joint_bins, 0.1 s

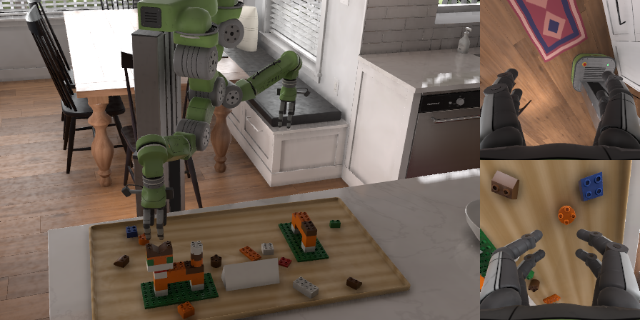R joints 96 -38 77 72 123 145 -76, 50 -525 69, 1 0 -100, -22 97 0, 53, tips 19 -35 147, 18 34 146, -18 34 146, -18 -35 147. L joints 40 -39 71 82 65 -153 114, 316 397 73, 0 0 -100, 0 -100 0, 126, tips 18 74 147, 18 -74 147, -18 -74 147, -18 74 147. Torso joints 811. Base. Camera 530 -1779 982, -17 87 -46, 98 20 3

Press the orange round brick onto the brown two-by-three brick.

131 128 125 130 130 126 130 107 128 128 128 128 128 128 128 128 128 128 128 128 128 128 128 128 128 128 128 255 128 128 128 128 128 128 128 128 128 128 128 128 128 128 128 128
